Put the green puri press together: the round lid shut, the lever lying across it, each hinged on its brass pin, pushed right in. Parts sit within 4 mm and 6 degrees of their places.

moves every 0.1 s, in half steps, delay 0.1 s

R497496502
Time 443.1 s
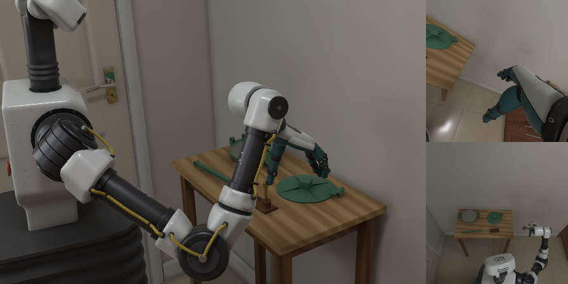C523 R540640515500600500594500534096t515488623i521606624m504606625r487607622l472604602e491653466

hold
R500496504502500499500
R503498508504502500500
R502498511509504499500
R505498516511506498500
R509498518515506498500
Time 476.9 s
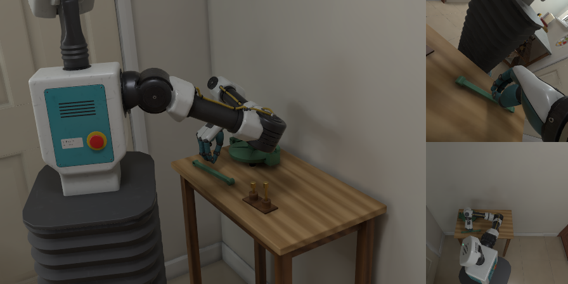C523 R491691652500600500420500440000t516542622i524554625m506551624r490541561l479540555e530645594

Rt499498502i500499501m500504501r500500502l500500502
Rt500485501i500516500m500518501
Rt500485500m500518500
hold
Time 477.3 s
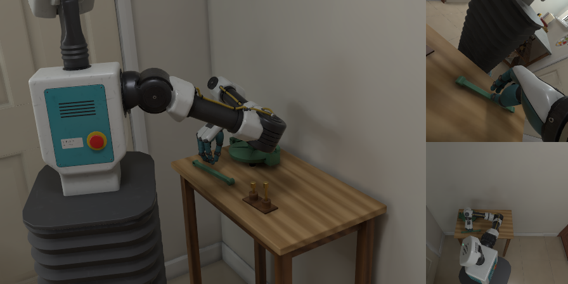C523 R491691652500600500420500440013t515533625i524560626m507561626r490540566l479539559e530645594

hold
hold
hold
hold
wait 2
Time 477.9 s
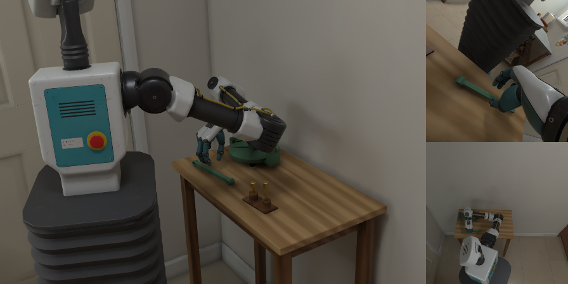C523 R491691652500600500420500440030t515525625i524569626m507570625r490540566l479539559e530645594

R496512500
R495528503500498500500
R495536503
R497534502
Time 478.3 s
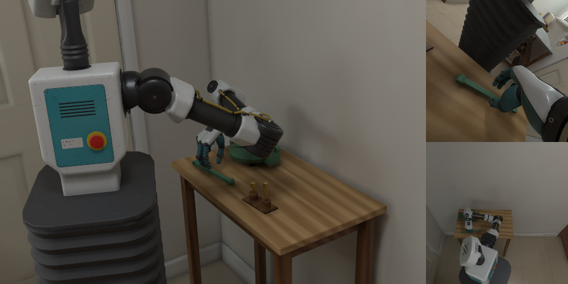C523 R491695652500600499421500439030t515525625i524569626m507570625r490540566l479539559e527649594

R497530499
R496524498
R498514497
R499502498
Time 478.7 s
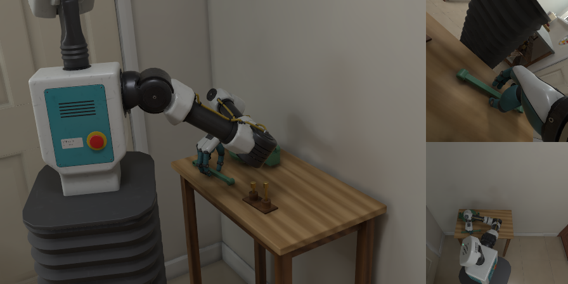C523 R491702652500600499421500439030t515525625i524569626m507570625r490540566l479539559e523656593

hold
Rt500506500i500494500m500495501
hold
Rt500506500i500493500m500495500
Rt500505500i500493500m500494500
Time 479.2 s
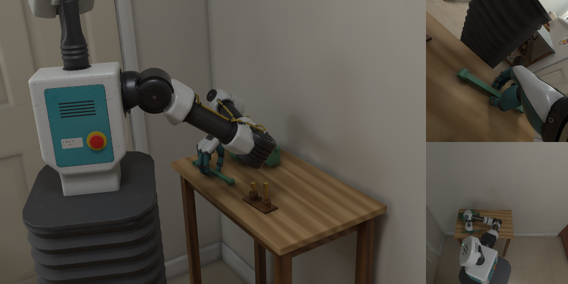C523 R491702652500600500421500439022t515529625i524565626m507566626r490540566l479539559e522656593

Rt500505500i500493500m500494500
Rt500505500i500493500m500494500
R497498499t500500499i500498499m500493499
Rt500502499i499496499m500498499
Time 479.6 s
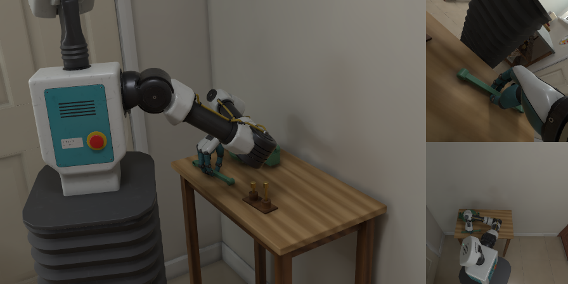C523 R491702652500600500421500439012t515532625i524559627m507560626r490540566l479539559e522656593

Rt500510497i498493498m499496498
Rt501518495i498491497m499494497r500500497l500501498
Rt502522493i498489496m499491496l501500497
Ri498489496r500500497l501501497
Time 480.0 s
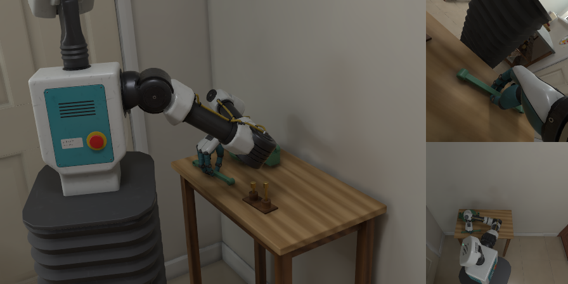C523 R491702652500600500421500439010t515533625i524558626m506558626r490540565l479539559e522656593

Rr500500497l501501498
Rl500500498
Rr500500497l500500498
R497494499
R497482499r500501497l500501498
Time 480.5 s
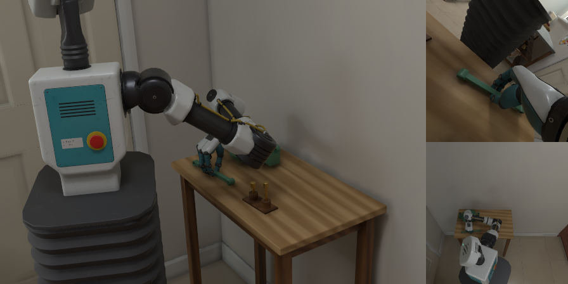C523 R491702652500600500421500439009t515533625i524557626m506558625r490540561l479540555e522656593

R500468500
R500456500
R497452499r500501498l500501498
R497456499
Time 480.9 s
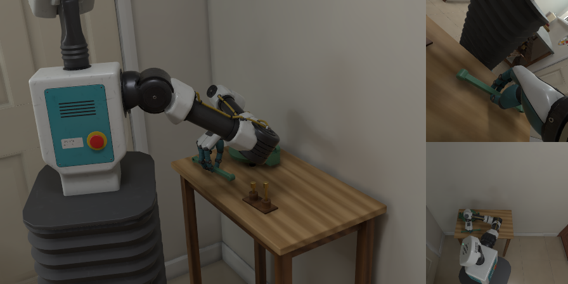C523 R491697652500600499421500439009t515534625i524558626m506558626r490541558l479541553e525652594

R499466498
R499478498r499501499
hold
hold
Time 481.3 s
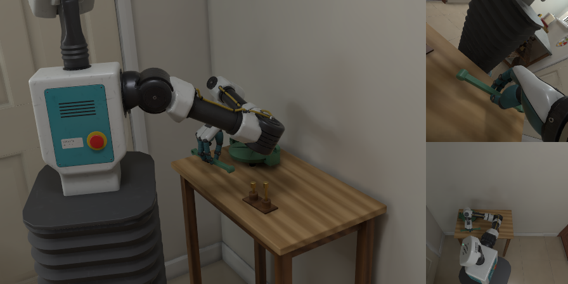C523 R491691652500600500421500439009t515534625i524558626m506558626r490542556l478542551e529647595

hold
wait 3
R498496497
hold
R497496499
